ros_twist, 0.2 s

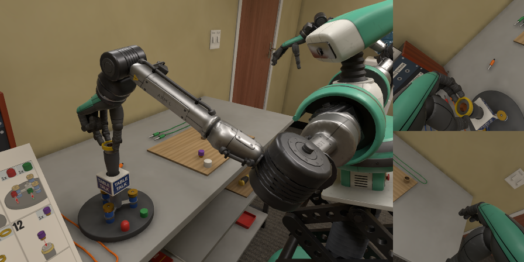R 395 -376 300, 0 0 -100, 100 0 0, 96, tips 15 -12 123, 21 106 124, 4 106 125, -13 107 122, -28 104 102. L 498 543 217, 0 0 -100, -99 12 0, 33, tips 15 -19 125, 24 -67 125, 6 -66 126, -10 -42 58, -21 -41 52. Base. Camera 21 890 496, 51 -76 -40, -82 -57 4

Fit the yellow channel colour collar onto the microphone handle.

right_twist: {linear: {x: 0.000, y: 0.000, z: 0.000}, angular: {x: 0.00, y: 0.00, z: 0.00}}
right_gripper: {position: 0.096}
right_thumb: {thumb_x: 0.000, thumb_y: 0.000, thumb_z: 0.000}
right_index: {index_x: 0.000, index_y: 0.000, index_z: 0.000}
right_middle: {middle_x: 0.000, middle_y: 0.000, middle_z: 0.000}
right_ring: {ring_x: 0.000, ring_y: 0.000, ring_z: 0.000}
right_little: {little_x: 0.000, little_y: 0.000, little_z: 0.000}
left_twist: {linear: {x: 0.001, y: 0.000, z: -0.027}, angular: {x: 0.00, y: 0.00, z: 0.00}}
left_gripper: {position: 0.017}
left_thumb: {thumb_x: 0.000, thumb_y: 0.000, thumb_z: 0.000}
left_index: {index_x: 0.000, index_y: 0.000, index_z: 0.000}
left_middle: {middle_x: 0.000, middle_y: 0.000, middle_z: 0.000}
left_ring: {ring_x: 0.000, ring_y: 0.000, ring_z: 0.000}
left_little: {little_x: 0.000, little_y: 0.000, little_z: 0.000}
cmd_vel: {linear: {x: 0.000, y: 0.000}, angular: {z: 0.00}}
